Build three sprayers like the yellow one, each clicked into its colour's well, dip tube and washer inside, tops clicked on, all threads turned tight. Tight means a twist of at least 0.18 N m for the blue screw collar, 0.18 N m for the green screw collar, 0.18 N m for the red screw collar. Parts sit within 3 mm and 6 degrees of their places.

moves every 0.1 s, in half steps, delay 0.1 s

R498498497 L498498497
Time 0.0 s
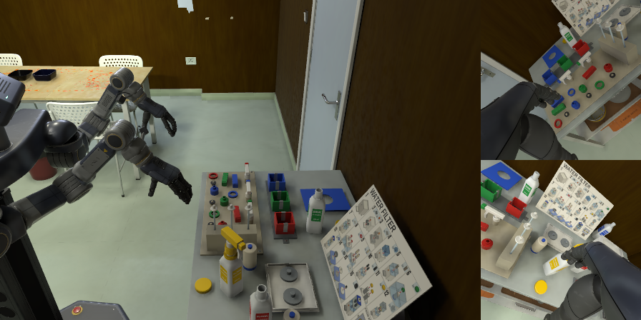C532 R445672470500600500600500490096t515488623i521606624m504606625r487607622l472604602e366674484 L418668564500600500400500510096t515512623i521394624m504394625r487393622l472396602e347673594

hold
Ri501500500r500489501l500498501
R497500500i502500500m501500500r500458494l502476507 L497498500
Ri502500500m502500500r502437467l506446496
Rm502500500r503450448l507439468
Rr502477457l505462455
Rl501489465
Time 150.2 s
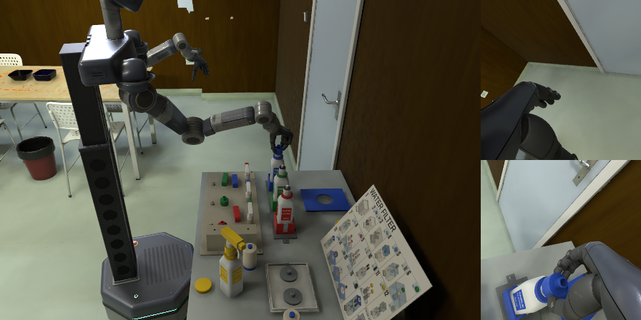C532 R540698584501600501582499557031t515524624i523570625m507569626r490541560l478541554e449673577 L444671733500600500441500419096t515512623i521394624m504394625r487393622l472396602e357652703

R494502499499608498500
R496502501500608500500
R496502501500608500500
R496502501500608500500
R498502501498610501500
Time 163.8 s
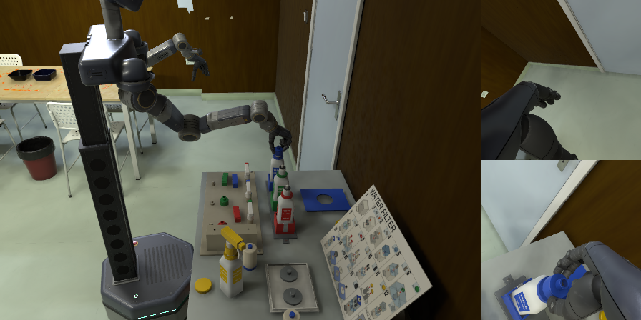C532 R539699585500600501591500540032t514523624i524570626m506570625r490541561l478540555e445672581 L444671733500600500441500419096t515512623i521394624m504394625r487393622l472396602e357652703

R498500497498602501500
R497500500498602501500
R497500500498602501500
R497500500500604500500
R499500498499606498500
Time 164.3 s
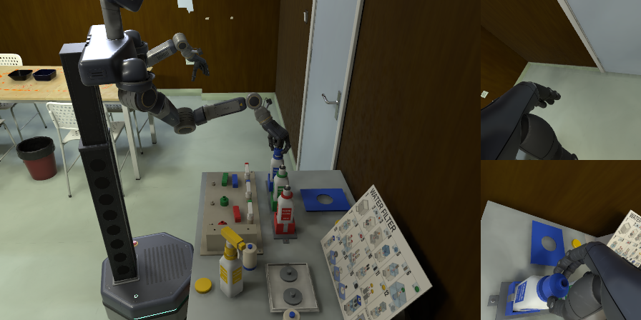C532 R539699584499600501585501448032t515523624i524570626m506570625r490541561l478540555e441667590 L444671733500600500441500419096t515512623i521394624m504394625r487393622l472396602e357652703

R499500498497592500500
R500498497498568501500t501502500
R500498497500542500500t500501500i500499500m500499500
R498498497502518499500t500499500i500501500m500501500
R496498498502488499500t500498500i500503500m500503500e487504507
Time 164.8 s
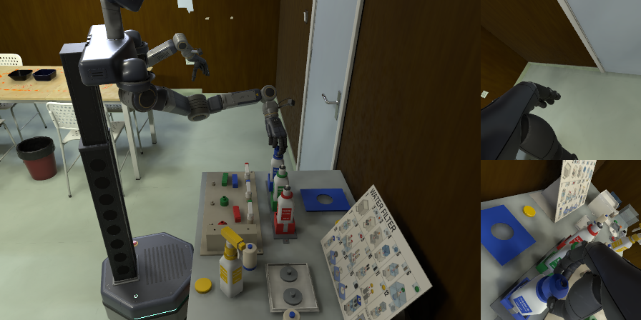C532 R539699585500600500529500404032t515522624i524570626m506569626r490541561l478540555e455654591 L444671733500600500441500419096t515512623i521394624m504394625r487393622l472396602e357652703

R497498500500460500500t501497500i500504500m500504500
R497496500501428502500t500497500i500504500m500504500
R498496497501404502500t500499500i500504500m500504500r500500501l500500501
R498496494500396497500t500499500i500502500r500500502l500500502
R499498496500398497500e461542487
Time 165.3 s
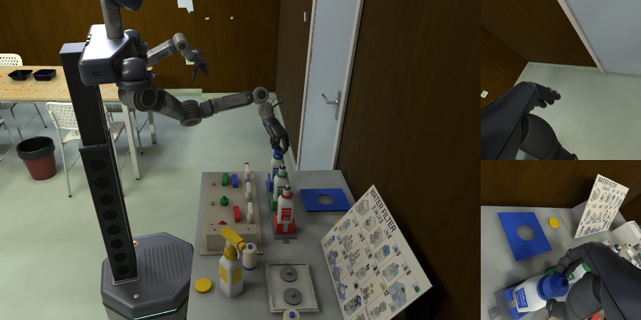C532 R539699585499600501569501428041t515519624i524575626m506575626r490541561l478540555e444663591 L444671733500600500441500419096t515512623i521394624m504394625r487393622l472396602e357652702

R498498497499400498500r500500502l500500502
R498498497499400498500r500500502
R499500496500398500500r500500502
R498500497500394500500r500500502l500499501
R498500497500404500500t500504501i500494500m500494500r500499502l501499502
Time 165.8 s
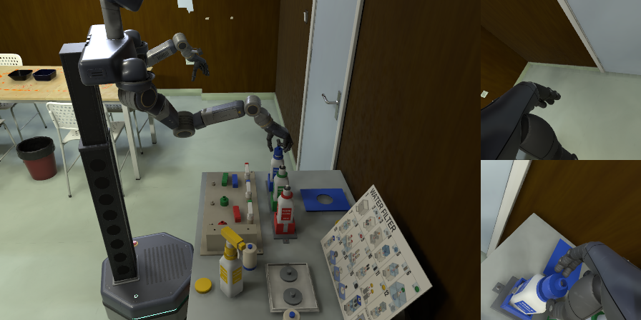C532 R539699585500600500599500515042t515519624i524576626m506576626r490541564l478540558e441671585 L444671733500600500441500419096t515512623i521394624m504394625r487393622l472396602e357652703

R499500498500426500500e550486476
R499500498501452502500t500504500i500494499m500494499
R497502500t500506500i500494500m500494500
R496502498t500501500i500499500m500497500
R496502498t501505499i500498500r500501499l500500499
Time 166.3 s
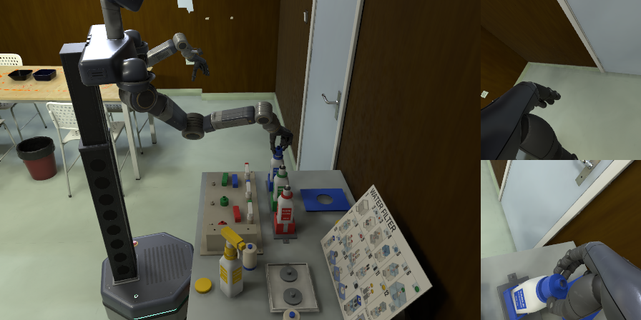C532 R539699585500600500574500567032t515522625i524569625m506570625r490540566l479539560e451670579 L444671733500600500441500419096t515512623i521394624m504394625r487393622l472396602e357652702

R498504497500510500500m500499499r500500497l500500498
R498504497500528500500l500500497
R498504497500554500500r500500497
R498502497501582502500i499498499m500497499l500500498e451506531
R496502498501598502500
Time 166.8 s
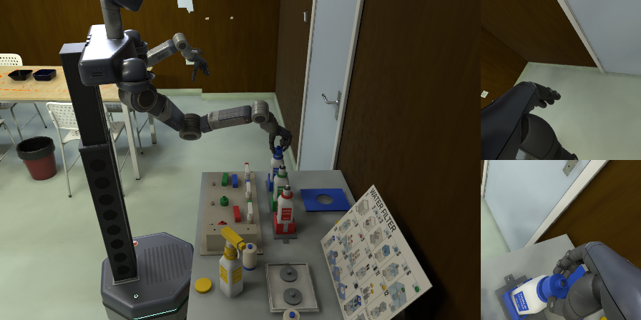C532 R539699584500600500587500550032t515523624i524569626m507570625r490540563l479539557e446671581 L444671733500600500441500419096t515512623i521394624m504394625r487393622l472396602e357652702

R497502500500604500500r500501498l500501499
R499500498499592498500
R499500498499568498500
R499500498500542500500
R499500498500518500500
